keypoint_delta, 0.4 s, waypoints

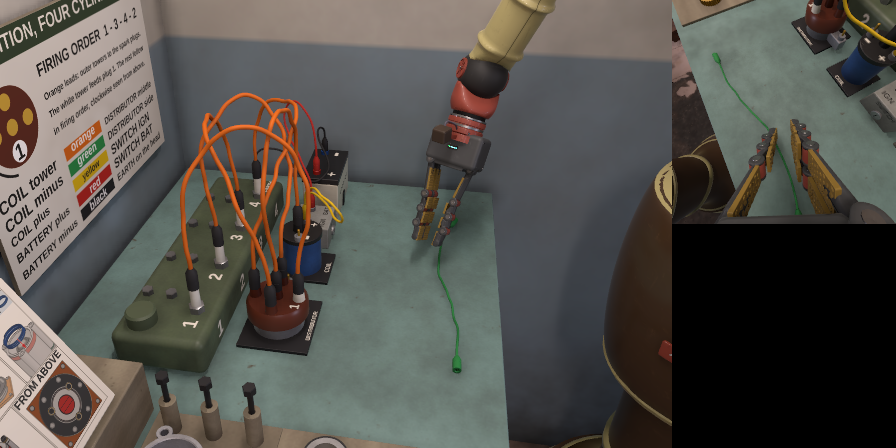R 163 606 886, -28 88 -37, -81 -1 59, 21. Base. Camera 1471, 0 55 83, 100 0 0

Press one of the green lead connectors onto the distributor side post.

R533493548565527574553528550 B500500500
